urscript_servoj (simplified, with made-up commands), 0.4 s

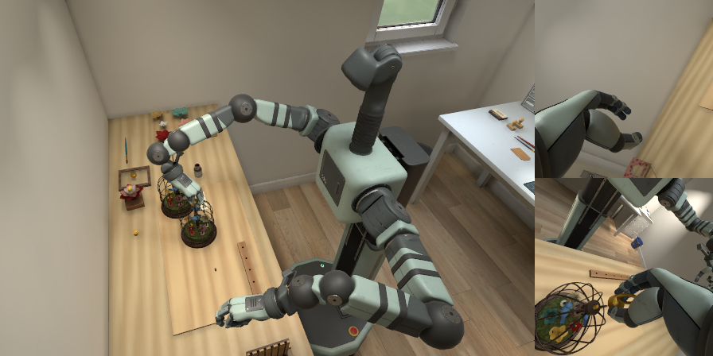R joints 115 10 29 51 8 -90 -131, 553 -128 228, 0 0 -100, -69 72 0, 18, tips 13 23 104, 20 54 105, 5 53 105, -9 36 47. L joints 125 82 72 120 48 16 -74, 531 329 303, 42 2 -91, -88 27 -40, 32, tips 12 -17 104, 20 -62 105, 6 -62 105, -8 -33 55. Torso joints 791. Base. Camera 579 656 1113, -24 -66 -71, -95 30 4
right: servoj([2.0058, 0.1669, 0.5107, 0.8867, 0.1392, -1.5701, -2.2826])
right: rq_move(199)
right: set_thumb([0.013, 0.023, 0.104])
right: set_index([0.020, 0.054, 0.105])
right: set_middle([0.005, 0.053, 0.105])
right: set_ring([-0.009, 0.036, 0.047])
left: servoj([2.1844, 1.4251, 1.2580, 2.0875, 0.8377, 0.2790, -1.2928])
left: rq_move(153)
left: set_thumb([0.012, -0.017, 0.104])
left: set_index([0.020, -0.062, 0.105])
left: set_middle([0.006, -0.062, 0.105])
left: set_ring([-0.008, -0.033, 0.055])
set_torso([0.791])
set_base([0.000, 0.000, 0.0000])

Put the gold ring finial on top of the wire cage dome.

right: servoj([1.9733, 0.1374, 0.4106, 0.7802, 0.0202, -1.7208, -2.3756])
right: rq_move(247)
right: set_thumb([0.013, 0.034, 0.101])
right: set_index([0.019, 0.049, 0.104])
right: set_middle([0.005, 0.047, 0.103])
left: servoj([2.1846, 1.4261, 1.2580, 2.0878, 0.8376, 0.2784, -1.2934])
